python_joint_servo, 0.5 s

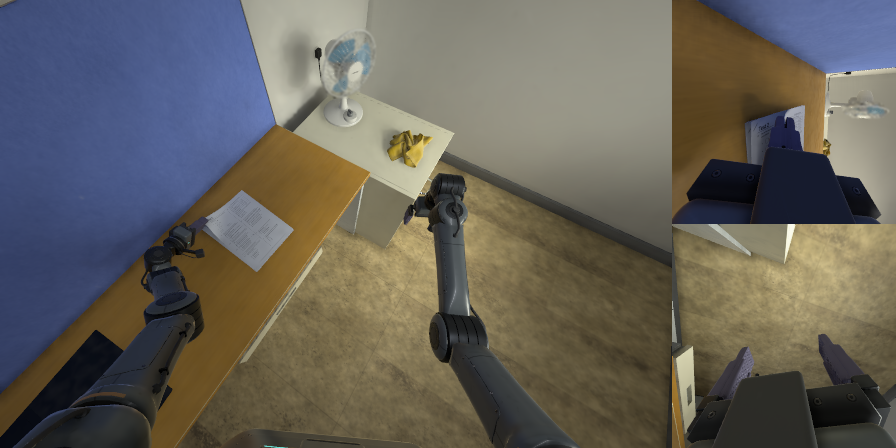R joints 27 1 1 72 2 -99 -4, 584 -265 131, 0 0 -100, 0 -100 0, 94. L joints 34 12 97 36 -47 -54 1, 563 542 45, 87 -19 -46, 34 -43 83, 2. Torso joints 507. Base. Camera 220 4 867, 41 3 -91, 7 -100 0
right.servo_j([0.474, 0.017, 0.021, 1.257, 0.037, -1.732, -0.063])
right.gripper.move(0.094)
left.servo_j([0.586, 0.208, 1.696, 0.631, -0.812, -0.950, 0.022])
left.gripper.move(0.002)
torso.move(0.507)
base.move(0.000, 0.000, 0.000)

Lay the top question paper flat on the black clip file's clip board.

right.servo_j([0.473, 0.018, 0.021, 1.259, 0.037, -1.732, -0.064])
left.servo_j([0.605, 0.075, 1.653, 0.937, -0.887, -1.034, 0.143])
left.gripper.move(0.000)
